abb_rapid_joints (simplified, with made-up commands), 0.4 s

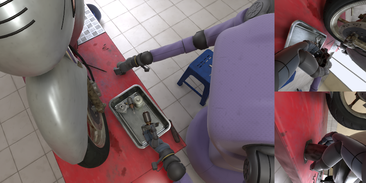R joints 54 19 -39 62 -6 -18 -16, 770 -236 388, 63 -41 -66, 59 80 8, 59, tips 16 -1 105, 26 74 107, 7 74 107. L joints 18 49 -38 121 55 -3 138, 517 130 559, 46 -80 40, -45 18 87, 45, tips 16 -9 106, 26 -70 107, 7 -70 107. Torso joints 22. Camera 477 342 1386, 14 -40 -91, -97 -23 -5
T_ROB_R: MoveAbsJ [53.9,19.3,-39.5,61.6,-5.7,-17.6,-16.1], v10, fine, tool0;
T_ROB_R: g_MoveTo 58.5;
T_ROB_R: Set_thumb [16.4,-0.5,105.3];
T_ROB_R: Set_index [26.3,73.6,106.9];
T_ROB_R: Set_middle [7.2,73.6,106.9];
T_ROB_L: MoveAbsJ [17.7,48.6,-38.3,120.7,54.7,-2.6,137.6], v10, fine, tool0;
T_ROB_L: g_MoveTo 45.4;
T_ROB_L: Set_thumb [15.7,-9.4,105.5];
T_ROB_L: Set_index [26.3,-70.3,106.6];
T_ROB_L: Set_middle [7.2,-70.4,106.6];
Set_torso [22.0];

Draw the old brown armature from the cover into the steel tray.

T_ROB_R: MoveAbsJ [53.6,19.6,-39.5,62.7,-5.6,-18.3,-16.1], v20, fine, tool0;
T_ROB_R: g_MoveTo 64.4;
T_ROB_R: Set_thumb [16.6,-0.3,105.3];
T_ROB_R: Set_index [26.3,80.1,106.7];
T_ROB_R: Set_middle [7.2,79.7,106.6];
T_ROB_L: MoveAbsJ [17.8,48.6,-38.3,120.7,54.7,-2.5,137.6], v10, fine, tool0;
T_ROB_L: g_MoveTo 29.9;
T_ROB_L: Set_thumb [16.6,-42.6,97.5];
T_ROB_L: Set_index [26.3,-46.3,99.6];
T_ROB_L: Set_middle [7.2,-56.4,103.6];
